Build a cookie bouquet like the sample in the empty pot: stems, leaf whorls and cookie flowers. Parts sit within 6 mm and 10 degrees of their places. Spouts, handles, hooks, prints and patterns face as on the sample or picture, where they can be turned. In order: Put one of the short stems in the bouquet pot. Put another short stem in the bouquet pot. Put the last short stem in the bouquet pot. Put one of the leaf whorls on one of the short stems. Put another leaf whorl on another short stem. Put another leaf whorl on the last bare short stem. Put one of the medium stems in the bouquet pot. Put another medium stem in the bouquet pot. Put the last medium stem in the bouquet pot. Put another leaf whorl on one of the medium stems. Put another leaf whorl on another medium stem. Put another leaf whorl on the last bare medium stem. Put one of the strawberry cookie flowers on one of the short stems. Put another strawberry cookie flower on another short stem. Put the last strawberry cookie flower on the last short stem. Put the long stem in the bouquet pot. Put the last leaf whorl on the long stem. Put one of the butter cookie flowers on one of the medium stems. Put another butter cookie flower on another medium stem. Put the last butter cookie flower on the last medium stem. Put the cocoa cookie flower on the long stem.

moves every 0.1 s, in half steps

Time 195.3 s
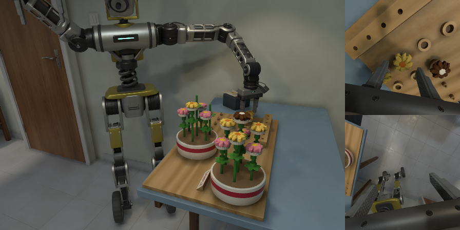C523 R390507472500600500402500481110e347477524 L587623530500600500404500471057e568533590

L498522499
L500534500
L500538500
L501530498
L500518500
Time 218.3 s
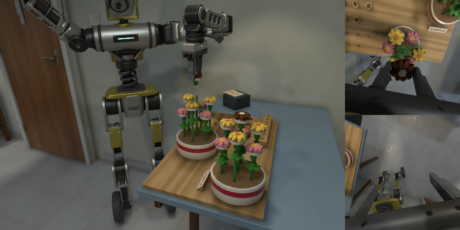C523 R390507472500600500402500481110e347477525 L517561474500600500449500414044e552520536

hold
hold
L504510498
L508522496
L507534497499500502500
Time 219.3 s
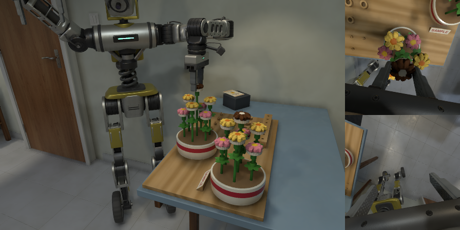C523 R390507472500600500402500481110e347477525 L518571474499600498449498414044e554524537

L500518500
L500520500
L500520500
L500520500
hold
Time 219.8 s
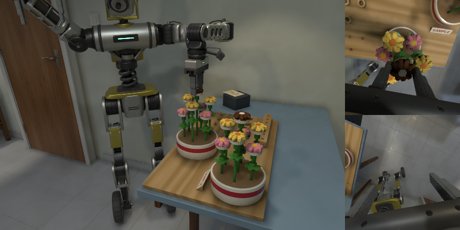C523 R389507472500600500402500481110e347477525 L518575474499600498449498414044e554526537

L502508501
hold
hold
L500504500503500499511
L500502500
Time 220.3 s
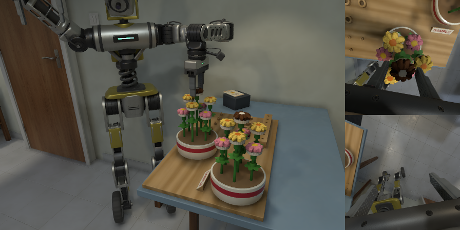C523 R390507472500600500402500481110e347477525 L518576474499600499449499414055e554526537

L500500500500500500500
L500496500
L500484500e498486499
L500466500
L501438503
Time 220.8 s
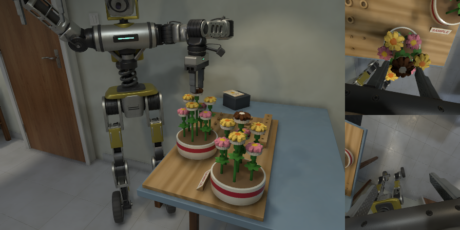C523 R390507472500600500402500481110e347477525 L518570474499600499449499414055e554524537

L506416509501500498500
L518412531
L532424553
L541442568
L543460572503500499500
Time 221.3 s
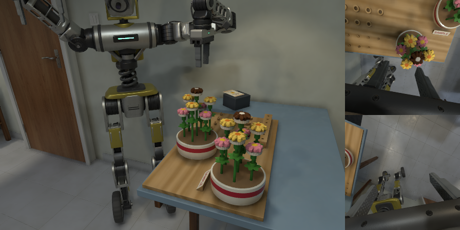C523 R390507472500600500402500481110e347477524 L525550486500600499449499414055e558517545

L532478556
L521490533
L510496517
hold
hold
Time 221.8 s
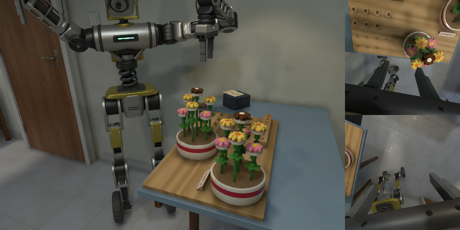C523 R390507472500600500402500481110e347477524 L529547493500600500449500414055e562517553

hold
hold
hold
hold
hold
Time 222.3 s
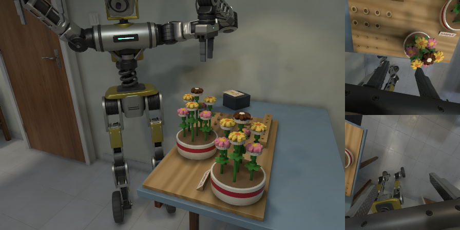C523 R390507472500600500402500481110e347477525 L529548493500600500449500414055e562517553

hold
hold
hold
hold
hold
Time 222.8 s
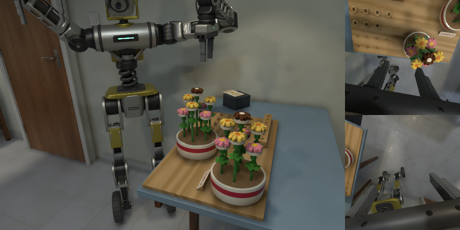C523 R390507472500600500402500481110e347477525 L529548493500600500449500414055e562517553

done
